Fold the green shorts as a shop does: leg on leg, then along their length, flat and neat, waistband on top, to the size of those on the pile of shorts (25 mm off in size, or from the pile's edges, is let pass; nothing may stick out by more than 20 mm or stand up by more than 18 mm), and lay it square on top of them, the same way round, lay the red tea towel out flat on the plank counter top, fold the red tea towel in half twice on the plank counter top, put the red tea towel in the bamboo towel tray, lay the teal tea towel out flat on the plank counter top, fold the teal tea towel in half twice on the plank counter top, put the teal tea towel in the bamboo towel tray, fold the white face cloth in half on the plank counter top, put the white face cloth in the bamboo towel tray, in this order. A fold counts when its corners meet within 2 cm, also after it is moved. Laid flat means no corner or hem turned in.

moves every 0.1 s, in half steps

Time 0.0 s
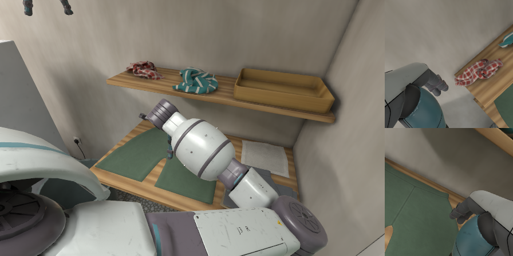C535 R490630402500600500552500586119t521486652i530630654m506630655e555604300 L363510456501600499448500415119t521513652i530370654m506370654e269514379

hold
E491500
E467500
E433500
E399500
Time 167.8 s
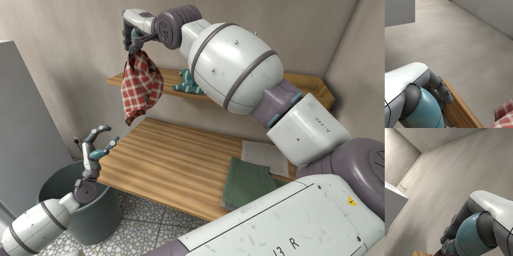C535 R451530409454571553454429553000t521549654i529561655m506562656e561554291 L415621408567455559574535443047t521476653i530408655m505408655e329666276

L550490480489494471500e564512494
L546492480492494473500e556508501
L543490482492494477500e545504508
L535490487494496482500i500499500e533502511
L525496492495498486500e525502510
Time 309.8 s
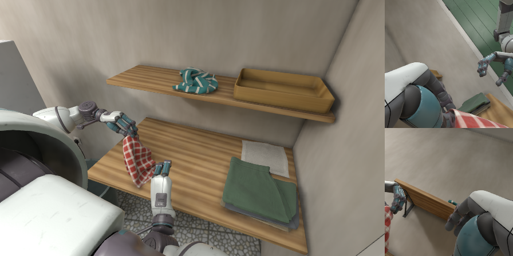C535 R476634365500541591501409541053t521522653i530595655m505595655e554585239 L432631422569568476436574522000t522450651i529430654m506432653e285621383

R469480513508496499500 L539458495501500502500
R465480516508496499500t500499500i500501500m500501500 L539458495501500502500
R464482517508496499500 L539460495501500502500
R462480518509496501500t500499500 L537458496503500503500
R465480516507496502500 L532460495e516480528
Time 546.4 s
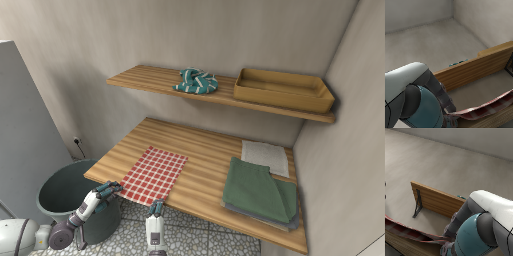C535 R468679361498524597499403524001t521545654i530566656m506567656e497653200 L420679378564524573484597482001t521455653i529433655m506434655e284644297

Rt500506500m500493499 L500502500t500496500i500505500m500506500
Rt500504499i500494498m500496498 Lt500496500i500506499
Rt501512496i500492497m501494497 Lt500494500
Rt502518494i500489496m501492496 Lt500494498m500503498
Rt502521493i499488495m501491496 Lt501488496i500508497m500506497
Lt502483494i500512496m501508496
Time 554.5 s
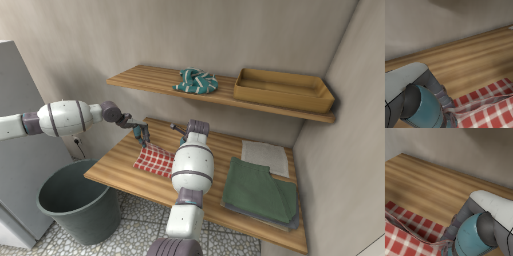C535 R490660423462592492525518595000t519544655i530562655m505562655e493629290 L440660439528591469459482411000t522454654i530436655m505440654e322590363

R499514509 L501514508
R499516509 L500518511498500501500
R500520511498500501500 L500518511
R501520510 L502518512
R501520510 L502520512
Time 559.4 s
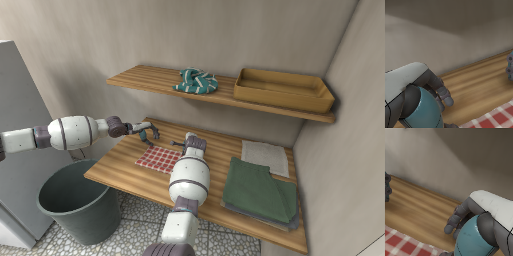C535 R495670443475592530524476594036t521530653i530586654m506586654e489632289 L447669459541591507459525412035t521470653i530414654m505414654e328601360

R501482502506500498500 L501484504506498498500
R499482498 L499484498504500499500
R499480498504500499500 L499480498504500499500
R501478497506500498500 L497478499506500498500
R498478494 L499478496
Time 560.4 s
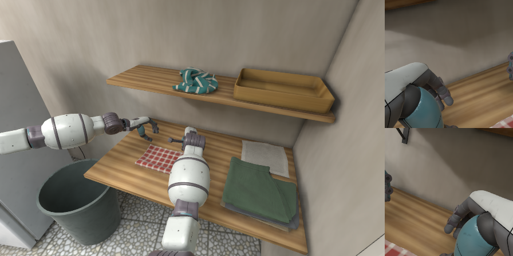C535 R495659442478590537523468592040t521528653i530588654m506588654e490635286 L447659459543589514461532414040t521472653i530412654m505412654e323602359

hold
R500500500
hold
hold
hold
R497500497497502499500t500499500i500501500m500501500 L489496493503502501500m501499500
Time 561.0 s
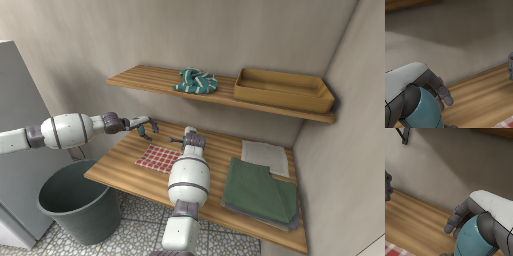C535 R495659442478590537523468592040t521528653i530588654m506588654e490635285 L447659459543589514460532414040t521472653i530412654m505412654e323602359

R494498494497506497500t500498500i500502500m500502500 L477490483507502502500i500499500
R488496489495508493500t500497500i500503500m500503500 L461484473511502502500t500501500m500499500e443506484
R485494486493512492500m500502500 L451482464514504504500t500502500i500498500m500498500
R482494485490514491500t500496500i500504500m500504500e494506496 L441478459516506503500
R480498484490516489500t500498500i500502500m500502500e505502496 L439480452517508505500i500498500m500498500
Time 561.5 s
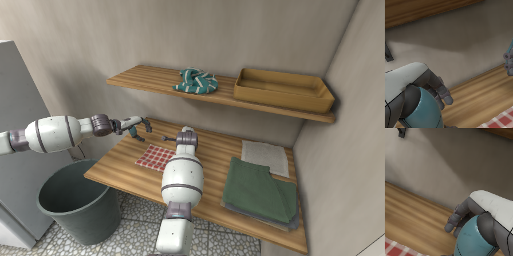C535 R493658439484593534528471591045t521525653i530591654m506591654e488637284 L438655453541589521458539418043t521473653i530411654m506410654e308604354

R480498484489516487500t500496500i500504500m500504500e502500499 L438480450518508504500
R478496486489516487500t501498500i500502500m500501500e496498506 L440480449518506504500t501502500i500498500m500499500
R476496487490516489500t501495500i500504500m500504500e491498510 L444484448518506504500
R475498488490518489500t500498500i500501500m500501500e496494512 L447488446519508506500t500502500m500498500
R475500490487518488500t500496500i500504500m500504500e503486516 L456490446519508506500
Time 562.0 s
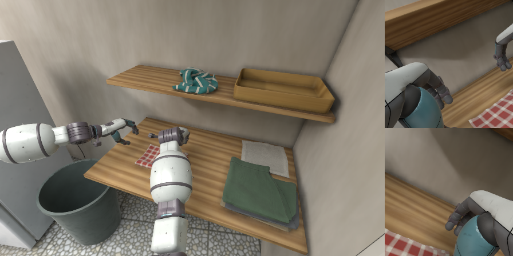C535 R487658435500597526540476588056t521520653i530596654m506596655e487637285 L421650439539585535451551430047t521476653i530408654m506408654e288607343

R478498491487518488500t500499500i500502500m500501500e507480521 L459494444518506504500t500502500i500498500m500498500
R478498491488518491500t500496500i500505500m500505500e493486522 L467498442518506502500
R476498492492522494500t500499500i500501500m500501500e474494522 L469500441516504498500t500502500m500499500
R470502493492528501500t500496500i500504500m500504500e458500525 L473502440513502495500m500499500
R468504494493532505500t500498500i500501500m500501500 L473506440512500492500t500502500i500498500m500498500
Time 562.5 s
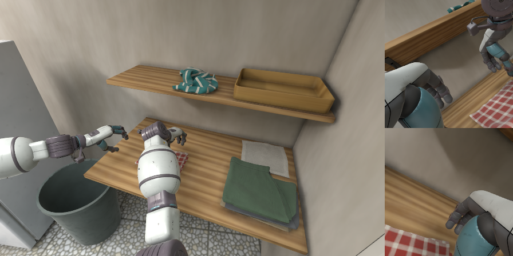C535 R481658432510598517556481581063t521516653i530600655m506600655e483634290 L412649424540580546448561440051t521478653i530406654m506406654e275613329

R463504496494534506500t500495500i500504500m500504500 L475506441511500490500
R461504497493534505500t500499500i500501500m500501500 L475508441511502490500t500502500m500498500
R461506499493534505500t500496500i500504500m500504500 L476508443511500490500i500499500
R461510499494534506500t500499500i500501500m500501500 L478512442511500490500t500502500i500498500m500499500
R461514499494534506500t500496500i499504500m500504500 L480512441511500490500m500499500
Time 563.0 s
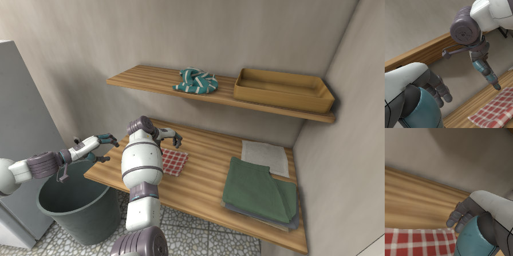C535 R472659431507599509578489561072t521512653i530604655m505604654e469633298 L406650409547571553453571447056t521480653i530404654m506404654e269626308

R464514500494534506500t500499500i499500500m500501500e461474535 L480512441511500490500t500502500m500499500
R470516500493534505500t500496500i500503500m500504500e479466537 L477514440511500490500i500499500m500498500
R477516502493534505500t500499500i500501500m500501500e486462539 L479514440511500490500t500502500i500499500
R483522500494532506500t500496500i500504500m500504500e485464537 L479518440511500490500i500498500m500498500
R490518501496530506500t500493500i500507500m500506500e490462533 L480518441513500489500m500499500
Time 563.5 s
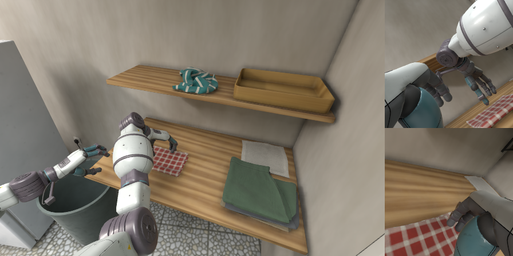C535 R465664431504600503592495538078t521509653i530607655m505607654e462626307 L401652396552562559459579454060t521482653i530402654m506402654e271641280

R496524501497518503500t500490500i500509500m500509500e503472522 L485524444513500489500
R499534498t500489500i500510500m500510500e514484510 L492530446511500490500
R502534499i500507500m500508500e516494503 L496528457508498493500
R503522501i500504500e511494502 L500520470506498494500
R500514500e506498500 L501514485
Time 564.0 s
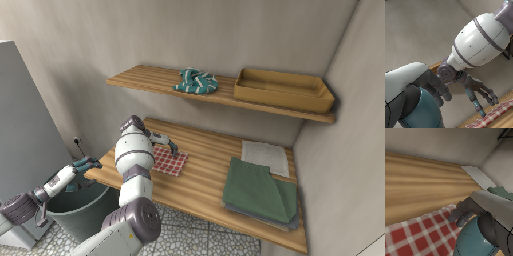C535 R464671430502600501596498528105t521495653i530620655m505621655e464621310 L398657382557551565466586462062t521483653i530401654m506401654e287655249

Re503500501
hold
hold
R500500500
L500500500
R500502500
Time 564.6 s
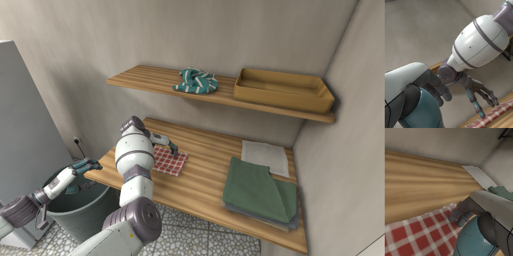C535 R464672431502600501596498528105t521495653i530621655m505621655e464621310 L398658381557550565467587462062t521483653i530401654m506401654e289656248

hold
R500504500
R500504500
R500506500
R500508500
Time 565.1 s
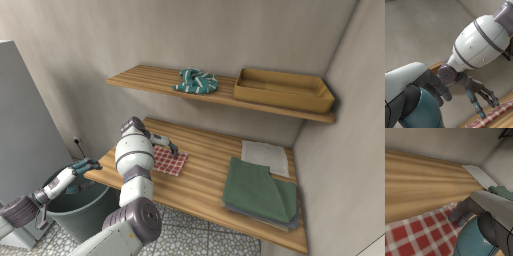C535 R464672431502600501596498528105t521495653i530621655m505621655e464622310 L398658381557550565467587462062t521483653i530401654m506401654e288656248

R500508500
R500508500
hold
R500504500
R500502500
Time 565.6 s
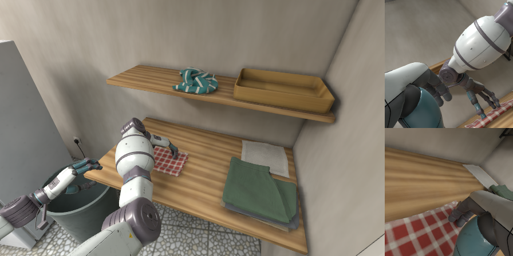C535 R464674431502600501596498528105t521495653i530621655m505621655e464622310 L398658381557550565467587462062t521483653i530401654m506401654e288656248

hold
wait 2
R500502500
hold
R500504500
R500504500499500503500
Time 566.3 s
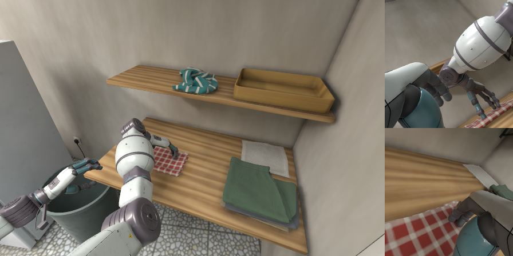C535 R464675431502600501596498528105t521495653i530621655m505621655e464622310 L398658381557550565467587462062t521483653i530401654m506401654e288656248

hold
R500502500
hold
Rt501500501m501500500
hold
hold
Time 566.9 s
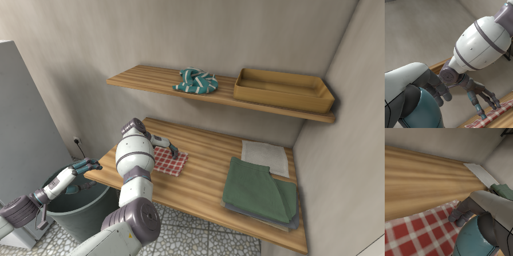C535 R464675431501600500596499528105t521495654i530621655m506621654e464622310 L398658381557550565467587462062t521483653i530401654m506401654e288656248

R500504500500496500500
R499504498500490500500t500499500
R499504498500482500500t500502500i500497500m500498500
R499504496500476500500t500506501i500495501m500497500
R501504496500472500500t499508501i500494501m500497500
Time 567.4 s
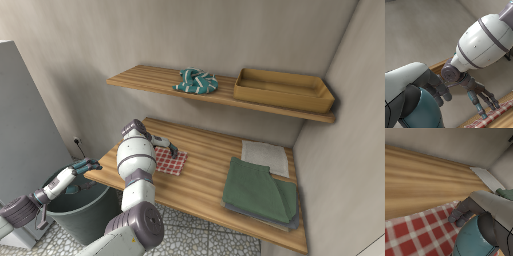C535 R463675430501600500592499538102t522497654i530618655m506619654e467624307 L398658381557550565467587462062t521483653i530401654m506401654e288656248

R500504494500468500500t499506500
R500504494500466500500t499502500i500499500
R497504492500466500500t499499499
R499504492500466500500m500499500e543512472
R499504492500466500500t499498499e544508474
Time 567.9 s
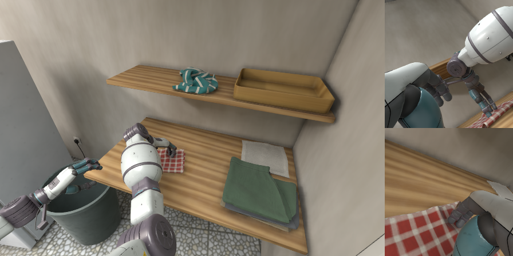C535 R463675429501600500578499563096t522500654i530617655m506618654e476628301 L398658381557550565467587462062t521483653i530401654m506401654e288656248

R499504492500466500500
R497504492501466502500
R497504491501466502500
R499504490501466502500
R499502490500466500500
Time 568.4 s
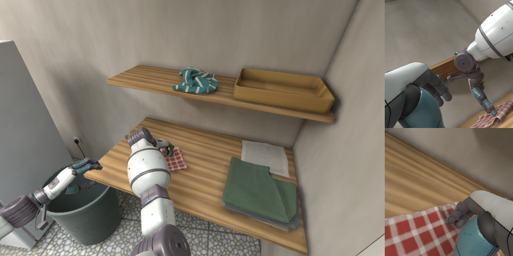C535 R462675427501600501556499583097t522499653i529617655m506617654e485630295 L398658381557550565467587462062t521483653i530401654m506401654e288656248

R499502490500466500500t499499500
R498504488501466502500
R497504486499468503500
R497504486498466501500e536492483
R495504487500466500500e537490485
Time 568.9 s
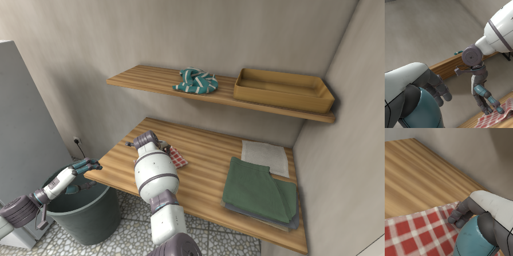C535 R461675424501600501530499595098t522498653i529617655m506617654e493629290 L398658381557550565467587462062t521483653i530401654m506401654e288656248

R498502488501466502500
R497504486499466503500
R497504486499466503500
R495502487501466502500
R497504486500466500500
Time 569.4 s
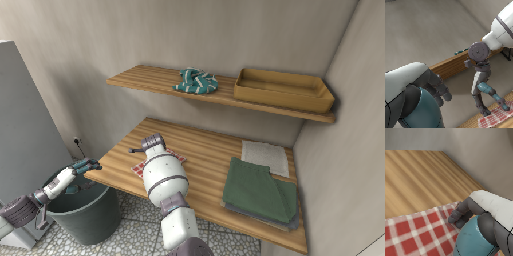C535 R460674420500600502501498600098t522498653i529617655m506617654e501627286 L398658381557550565467587462062t521483653i530401654m506401654e288656248

R497504486498468501500
R497504486498470501500
R497504486499472503500
R496504489499478503500
R499504492498484501500
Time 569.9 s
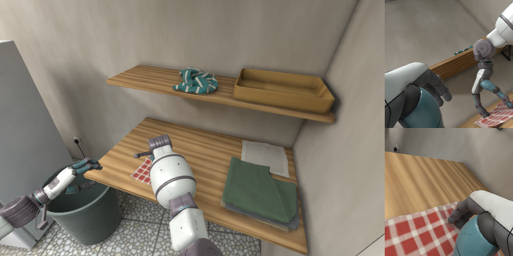C535 R459674417500600501476499597098t522498653i529617655m506617654e506624285 L398658381557550565467587462062t521483653i530401654m506401654e288656248

hold
hold
hold
R499504496500494500500
R498504494500488500500
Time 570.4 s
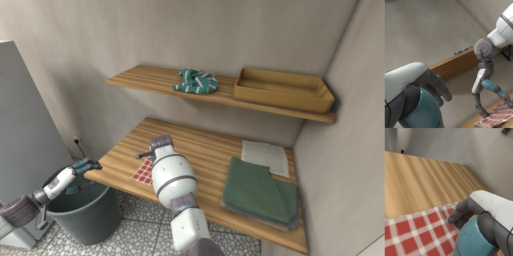C535 R459674417500600501472499596098t522498653i529617655m506617654e507624285 L398658381557550565467587462062t521483653i530401654m506401654e288656248

R499504492500482500500t500499500i500501500m500501500
R499504490498478501500t500498500i500503500m500503500
R498502488498474501500t500497500i500504499m500504500
R495502487498470501500m500502500
R497504484500468500500t499497500i501503500m500502500
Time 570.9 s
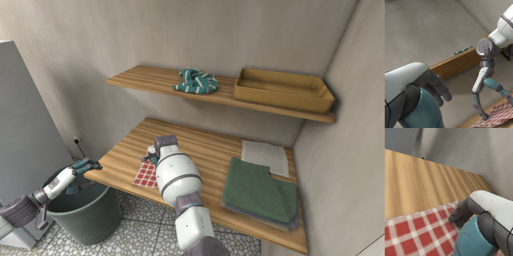C535 R458674414500600501451499587104t522496653i529621654m506621654e509622285 L398658381557550565467587462062t521483653i530401654m506401654e288656248

R497504484500468500500t499497500m500502500
R497502484498468501500e510486505
R497504484498468501500t499497499m500502500e507486508
R497504484498468501500
R496502482499468503500t500497499
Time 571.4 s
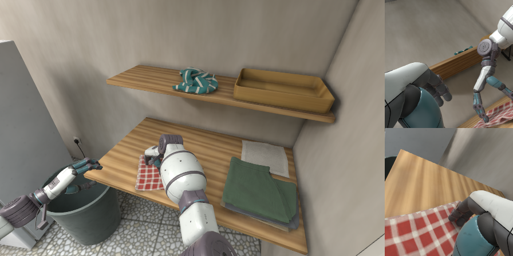C535 R457674410500600501428499570109t521493653i530623655m506623654e511619286 L398658382557550565467587462062t521483653i530401654m506401654e288656248

R496502482498468501500
R496502482500470500500
R494502483500470500500t500499500i500499500
R494502483498468501500
R495502485498468501500
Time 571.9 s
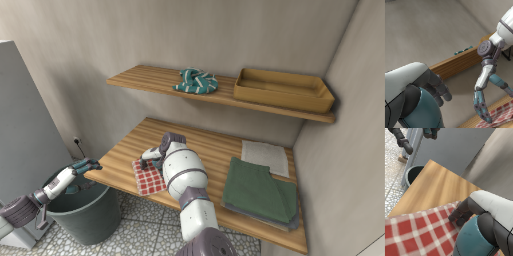C535 R456674405499600501412499547111t521492653i530623655m506623654e510618288 L398658381557550565467587462062t521483653i530401654m506401654e288656248

R497502484498468501500t500501500
R496502482498468501500
R493502481497470499500m500500501
R493502481499470498500
R493502481500468500500
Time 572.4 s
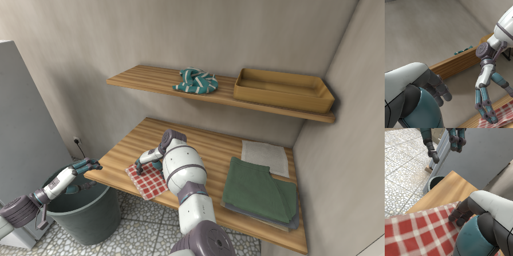C535 R454674401499600501402499521110t521493653i530622655m505623655e508616291 L398658381557550565467587462062t521483653i530401654m506401654e288656248

R496502482498468501500
R496502482497470499500
R493502481497470499500t500501501m500499500e494486519
R493502481497468499500
R495502480498468501500m501500499
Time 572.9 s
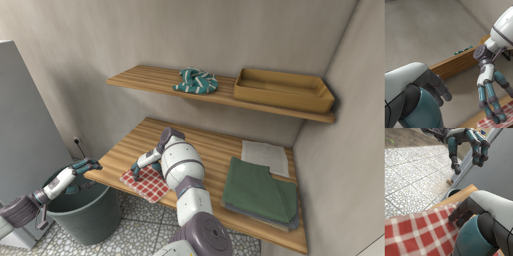C535 R453674396499600500400499493109t521493654i530622655m505622655e507614295 L398658381557550565467587462062t521483653i530401654m506401654e288656248

R493502481500470500500
R494502483499472498500t501502501i500498501
R495502485497474499500t501506501i500496500m500498500
R498502488498480501500t500509502i500494501
R497504491498486501500t500512502i500493501m500497501
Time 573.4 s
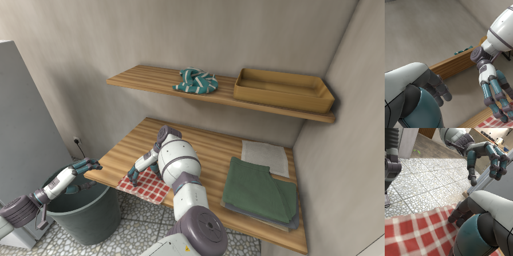C535 R452674392499600500404499471102t521497655i530618655m506620654e504612298 L398658382557550565467587462062t521483653i530401654m506401654e288656248

Rt500509502i500496501
Rt500505500
Rt501501500i500501500
Rt501499500m500501500
R500504500500500500500t501498499i500502499
Rt500497499
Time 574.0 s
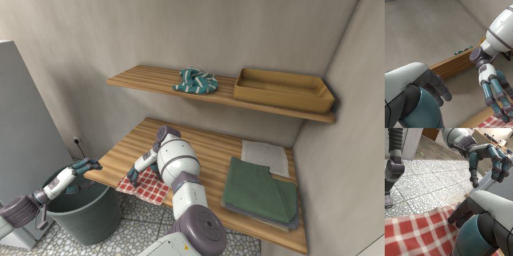C535 R451674391499600500405499469098t521499655i529617656m506619655e504612298 L398658381557550565467587462062t521483653i530401654m506401654e288656248

Ri500502500m500502500
Ri500501500m500501500
Rt500498500i500501500
hold
Rt501498499
hold
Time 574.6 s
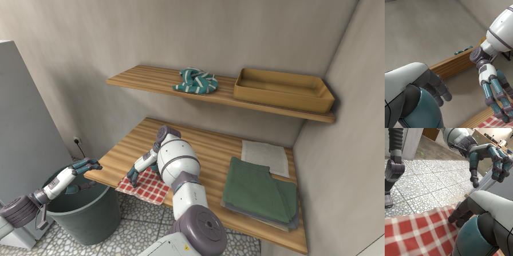C535 R451674391499600500405499469103t521496654i529619655m506620655e504612298 L398658381557550565467587462062t521483653i530401654m506401654e288656248

hold
hold
Rt500499500i500502500m500501500
Rt500498500i500504499m500503499
Rt500498500i500504499m500503500
R497502499t500497500i500504499m500503500
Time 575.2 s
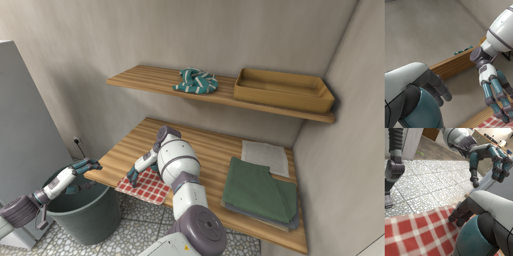C535 R451675391499600500405499469108t521494653i530622655m506622654e504612298 L398658381557550565467587462062t521483653i530401654m506401654e288656248

Rt500497500i500504500m500503500
R497502499t501497500i500502500m500503500
R499502498t501497499i500501500m500505500
R497502499t501497499i500501500m500505500
R497502499t501497499m500505500
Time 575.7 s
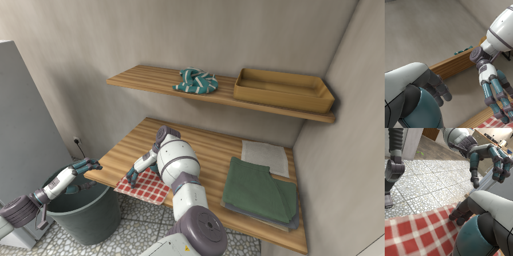C535 R451675391499600500405499469116t521490653i530626654m506626655e504612298 L398658381557550565467587462062t521483653i530401654m506401654e288656248

R497502499
hold
hold
R500486500500506500500t500501500i500499500m500501499 L505508496502500499500
R502472499499512503500t500504501i500497500m500500499 L512516492505500496500
